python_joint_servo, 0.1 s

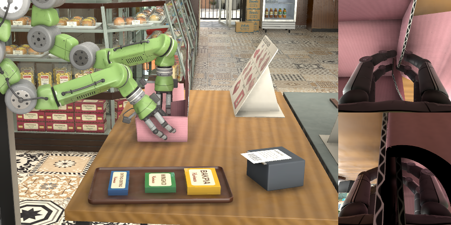R joints -17 -28 47 88 147 79 84, 544 -102 32, 66 2 -76, -3 100 1, 5, tips 18 -8 143, 18 13 141, -18 13 143, -18 -7 143. L joints -9 -9 65 49 50 -133 -31, 512 124 31, 0 -1 -100, 0 100 -1, 3, tips 19 16 149, 18 -3 139, -18 -8 141, -18 11 142. Torso joints 680. Base. Camera 652 -1789 571, -6 96 -27, 100 6 0
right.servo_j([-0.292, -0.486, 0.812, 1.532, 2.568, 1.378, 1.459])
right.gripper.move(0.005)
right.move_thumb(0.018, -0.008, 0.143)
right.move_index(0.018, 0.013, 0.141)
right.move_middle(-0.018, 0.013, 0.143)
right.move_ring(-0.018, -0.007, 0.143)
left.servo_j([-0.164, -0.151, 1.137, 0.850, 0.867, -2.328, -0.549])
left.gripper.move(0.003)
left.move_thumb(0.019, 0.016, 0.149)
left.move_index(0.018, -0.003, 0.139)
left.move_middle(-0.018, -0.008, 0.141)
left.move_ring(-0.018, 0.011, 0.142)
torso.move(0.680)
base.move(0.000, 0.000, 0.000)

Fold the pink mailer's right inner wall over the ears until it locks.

right.servo_j([-0.298, -0.487, 0.788, 1.534, 2.569, 1.324, 1.495])
right.gripper.move(0.000)
right.move_thumb(0.018, 0.001, 0.139)
right.move_index(0.018, 0.009, 0.140)
right.move_middle(-0.018, -0.006, 0.135)
right.move_ring(-0.018, 0.011, 0.134)
left.servo_j([-0.136, -0.181, 1.294, 0.797, 0.965, -2.465, -0.451])
left.gripper.move(0.011)
left.move_thumb(0.019, 0.023, 0.148)
left.move_index(0.018, -0.012, 0.141)
left.move_middle(-0.018, -0.016, 0.142)
left.move_ring(-0.018, 0.018, 0.143)
